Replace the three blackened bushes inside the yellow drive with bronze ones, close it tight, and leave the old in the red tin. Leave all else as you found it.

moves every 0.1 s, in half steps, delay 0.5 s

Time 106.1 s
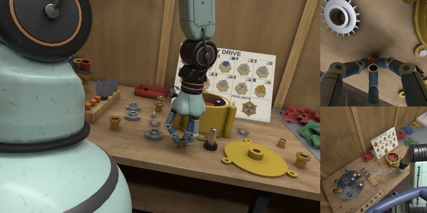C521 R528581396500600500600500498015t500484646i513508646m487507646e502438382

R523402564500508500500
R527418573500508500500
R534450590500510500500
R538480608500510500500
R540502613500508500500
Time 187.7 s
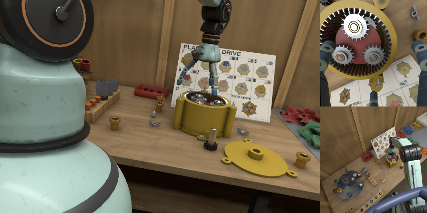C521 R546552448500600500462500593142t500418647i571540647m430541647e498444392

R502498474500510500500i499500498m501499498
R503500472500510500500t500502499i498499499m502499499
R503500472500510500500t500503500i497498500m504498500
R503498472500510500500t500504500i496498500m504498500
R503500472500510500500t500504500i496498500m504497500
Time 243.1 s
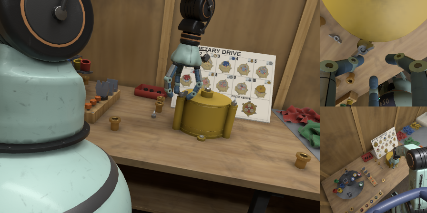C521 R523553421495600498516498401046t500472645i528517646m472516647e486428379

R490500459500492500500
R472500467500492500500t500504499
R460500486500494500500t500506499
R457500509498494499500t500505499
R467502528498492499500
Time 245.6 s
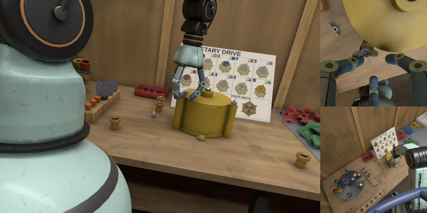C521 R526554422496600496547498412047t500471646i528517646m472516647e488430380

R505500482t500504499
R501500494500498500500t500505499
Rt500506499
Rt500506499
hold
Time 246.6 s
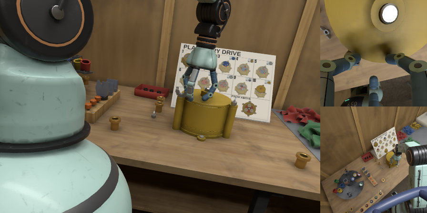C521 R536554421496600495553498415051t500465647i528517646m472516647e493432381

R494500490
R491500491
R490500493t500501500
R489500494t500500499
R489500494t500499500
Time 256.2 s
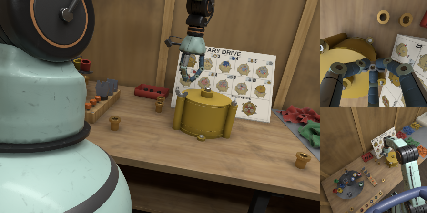C521 R536548457499600499548501588014t500484646i512506647m486508647e494444395

R502504501501500498500
hold
hold
hold
R502504501
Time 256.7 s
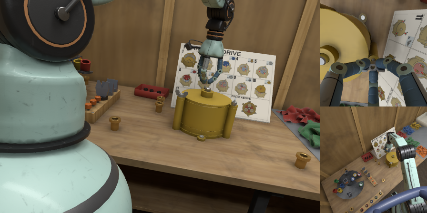C521 R552549462499600500547501589014t500484646i512506647m486508647e503455400

R502506501
R500510500
R500510500
R500510500
R500510500
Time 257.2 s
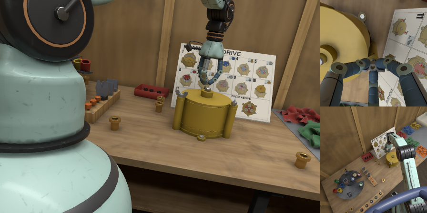C521 R553550463500600500546500589014t500484646i512506647m486508647e503455400

R500510500
R500508500
hold
R500500500m506496498
Rt500504498m506496497
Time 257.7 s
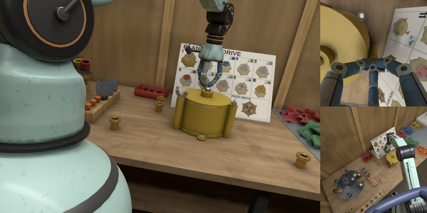C521 R553553463500600500547500589014t500484646i512506647m486508647e504457400

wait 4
Rt500503499m505497498
Rt500501499i498499499m502499499
Rt500499500i501500500m499500500
Rt500497500i503502500m497501500
Rt500495500i504503500m496502500
Rt500484500i516510499m487508499
Rm487508499
Ri512507500m490506500
Rm496503500
hold
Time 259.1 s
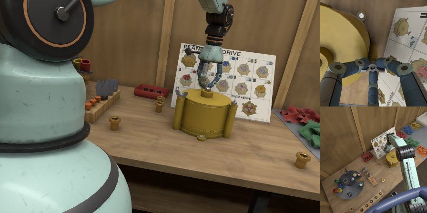C521 R553554463500600500546500589018t500482646i513507647m484508647e504457400

hold
hold
hold
hold
hold
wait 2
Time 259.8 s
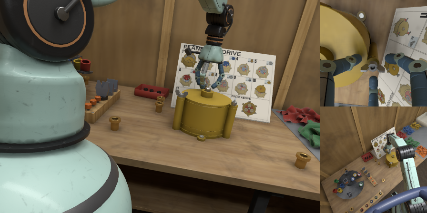C521 R553554463500600500546500589050t500467646i529516647m472516646e504457400

R497498505
R494496511
R493496517
R495498522
R498500521
R501500519
R503498524500498500500
R505500530500494500500
R510502528500494500500
R515502519500494500500
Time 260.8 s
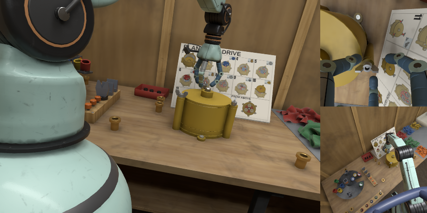C521 R552553466500600500547500588050t500467646i529516647m472516646e503459402

R519500512500492500500
R523500508500492500500
R528502499500494500500
R532500487500494500500t500502500
R527500471501492498500
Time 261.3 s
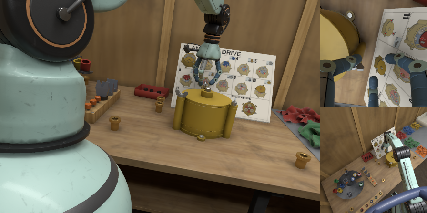C521 R553553473500600500544500590050t500467646i529516647m472516646e505466406

R514502460501492498500
R491502457500492500500
R471500465500492500500t500497501
R456500484500492500500t500496501
R452500504500494500500t500496501
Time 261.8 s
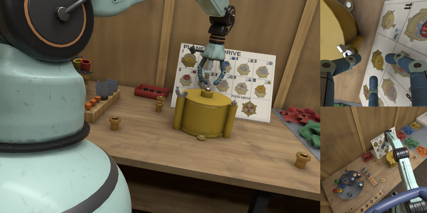C521 R559553474499600499538501592050t500467646i529516647m472516646e508472406

R464500526500494500500t500496501
R479500541500494500500
R502502544499494502500
R521502538500494500500t500502500
R536502521502492501500t500504499
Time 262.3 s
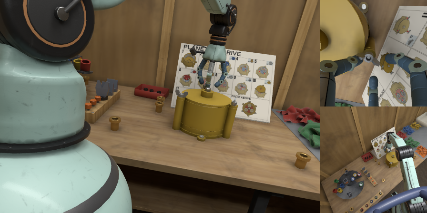C521 R556553465500600500531500595048t500469646i529516647m472516646e505461402

R542502502502492501500t500505499
R539502478500492500500t500505499
R527500462501494498500
R504500454501494498500
R482500457500492500500t500497500
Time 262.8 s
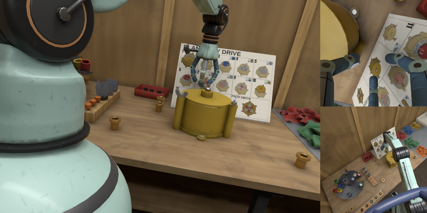C521 R552553474500600499526501597053t500462648i529516647m472516646e505467406

R465500472500492500500t500495501
R454500494500494500500t500495501
R455500517500494500500t500495501
R468500535500494500500
R491502543500492500500
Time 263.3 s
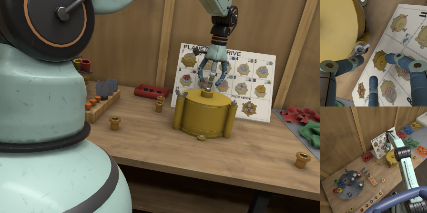C521 R559553469500600500520500598047t500472646i529516647m472516646e508466404

R512502542500492500500t500502500
R530502529500494500500
R541502512500494500500t500505499
R542500488500492500500t500505499
R535500468502492501500t500504499
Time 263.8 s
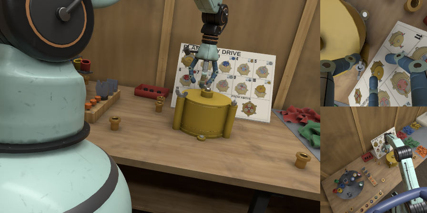C521 R549553469500600500513500599052t500464647i529516647m472516646e502460404

R514500456500492500500
R493500453500494500500
R469502464500494500500t500496501
R456502481500492500500t500495501
R453500507500492500500t500495501
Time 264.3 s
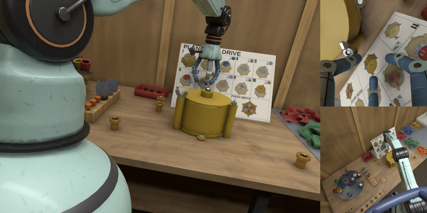C521 R556553475500600500507501600049t500468646i529516647m472516646e507471407

R461500527500494500500t500496501
R481500540500494500500
R501500546500494500500t500501500
R523502534500494500500t500503499
R537502520500492500500t500505499
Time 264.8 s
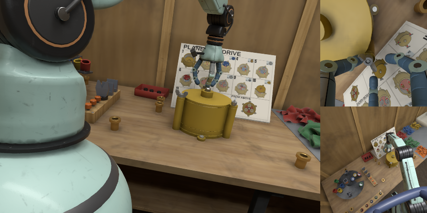C521 R553554466500600500500500600049t500469646i529516647m472516646e504460402

R544500498500492500500t500505499
R541500478500492500500t500504499
R522502462500492500500t500501500
R502502454502494501500
R479500458500494500500t500496501
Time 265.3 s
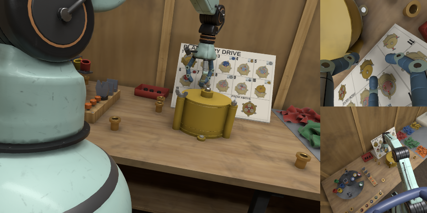C521 R550554474500600500494500600053t500463647i529516647m472516646e503466407

R461500471500494500500
R455500495500492500500t500495501
R456500515500492500500t500496501
R471500530500494500500
R490502533500494500500t500501500
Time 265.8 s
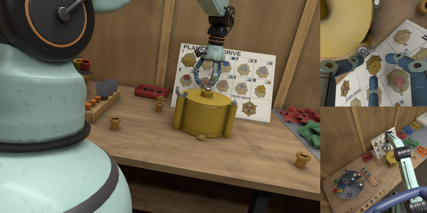C521 R556554469499600500487500599047t500472645i529516647m472516646e506465404

R500502522t500503500
Rt500504500
R499500502t500505499
Rt500505499
R501500503t500505499
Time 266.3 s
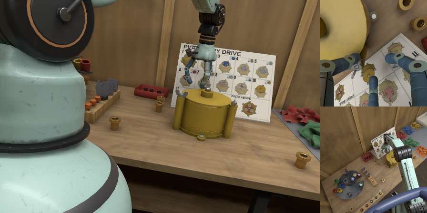C521 R547554469500600500481500598052t500463647i529516647m472516646e501459403

R503500506t500505499
R504500509t500505499
R506500510t500505498
R508500511
R509500509t500504499
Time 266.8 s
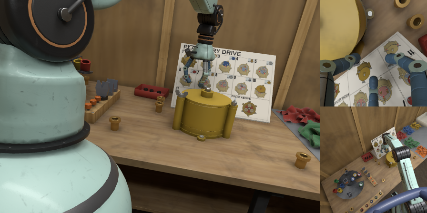C521 R547554472500600500479500598052t500464647i529516647m472516646e501461405

R510502507
R511500506
R512500504t500501500
R512502502
R513502500t500499500
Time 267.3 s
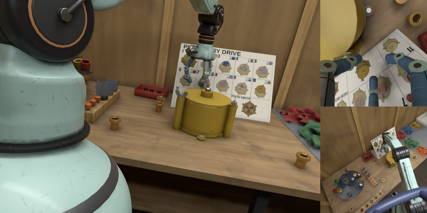C521 R548554474500600500479500598049t500468646i529516647m472516646e502464406

R513502500t500498500
R513500500
R513500498t500497501
R513502493
R514502491t500496501
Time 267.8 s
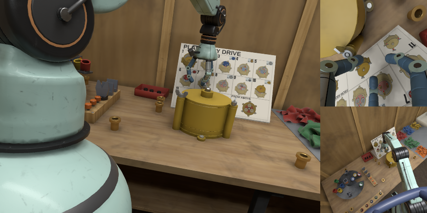C521 R550554475500600500479500598048t500470646i529516647m472516646e504467407

R514502491t500495501
R513502489t500493502
R514504487t500492502
R513504484t500490502
R511504483t500487503
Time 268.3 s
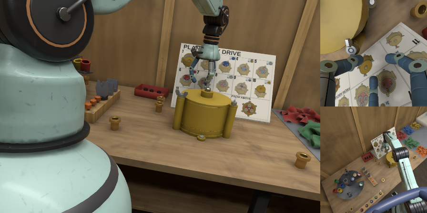C521 R553554475500600500479500598047t500471646i529516647m472516646e505468407

R512504481t500485504
R511502479t500482504
R509502478t500479505
R506504476t500475505
R505504473t500472505
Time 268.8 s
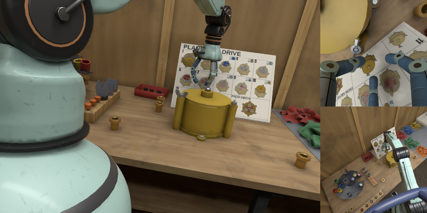C521 R554554473500600500480500598044t500475644i529516647m472516646e506468406

R501504471t500469506
R501498498500500500500t500465506
Rt500462506
Rt500464504
R505506487t500466503
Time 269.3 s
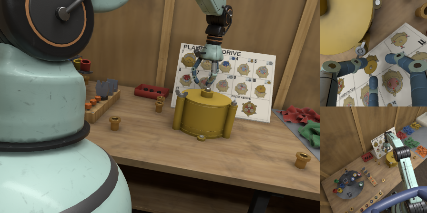C521 R555553471500600501479500598041t500480643i529516647m472516646e506465405

Rt500466503
Rt500466502
R505508487t500465502i500501500m499501500
R505512496t500465501
R500510500t500465501i502501500m498501500
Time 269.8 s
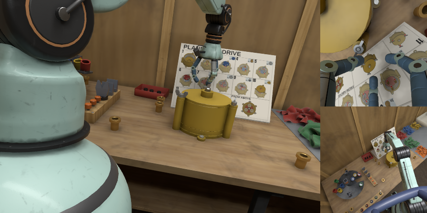C521 R555552473501600501479499598047t500472645i529516647m472516646e505465405

R492504503
R488486498t500469499i503502500m497501500
R488462489t500473499m498501500
R484442471t500474498i504502500m496502500
R476440456t500494500m497502500
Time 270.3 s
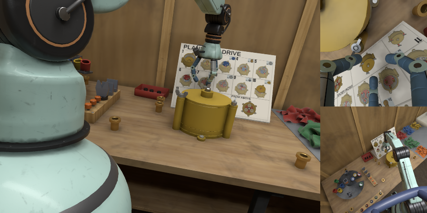C521 R554552474501600501479499598051t500466646i529517647m471517646e505467406

R467442451t500505500i500500499m500501499
R463444446t500511501i503502500m497502500
R460444443t500516500i505503500m495503500
R461446441t500505500i503502500m497501500
R464448445t500508500i506503500m494503500
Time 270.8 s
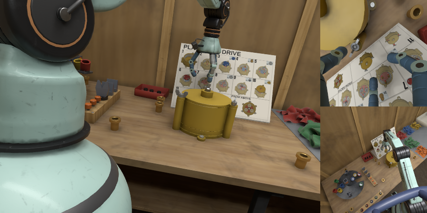C521 R552545473501600501479500598077t500435646i532519647m468518646e503462404

R466450448
R472460458t500503500i504503500
R481474472
R491486486i501501500m499501500
R498496495
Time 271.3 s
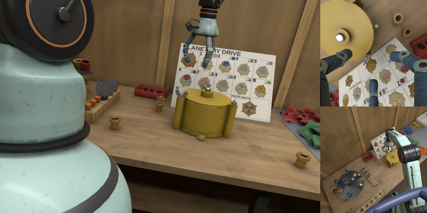C521 R542530458501600501479499598074t500449647i537521647m463521646e493441392

hold
R500500500
hold
hold
hold
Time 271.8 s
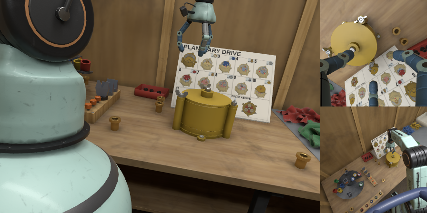C521 R535521449500600501479499598079t500452647i541524647m459523646e487431383

R499500502
hold
hold
hold
hold
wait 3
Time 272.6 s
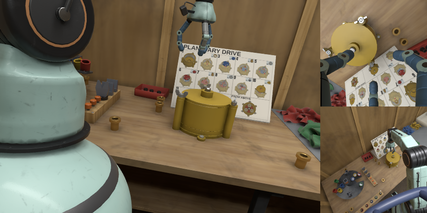C521 R535521449500600501479500598080t500452647i541524647m459524646e487431383

hold
hold
hold
hold
hold
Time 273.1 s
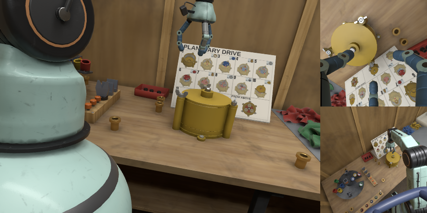C521 R535521449500600501479500598080t500452647i541524647m459524646e487431383

done
